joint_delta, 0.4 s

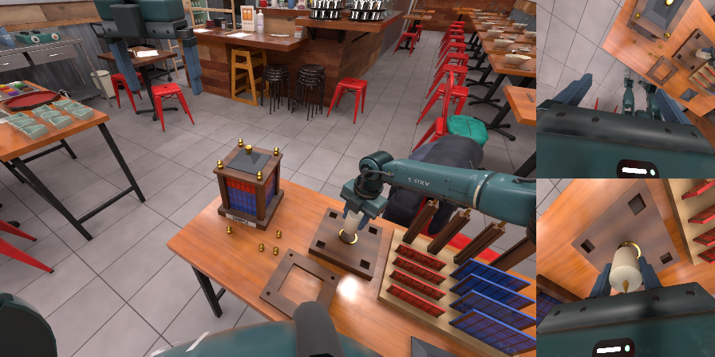R joints 80 23 -106 62 -89 68 -98, 563 -169 110, 0 0 -100, -67 -74 0, 44. L joints 138 40 -121 82 124 -99 34, 476 263 510, 0 0 -100, 0 -100 0, 110. Torso joints 470. Base. Camera 112 14 645, 74 13 -66, 17 -99 0

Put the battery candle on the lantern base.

R485502494504490484506491 B500500500
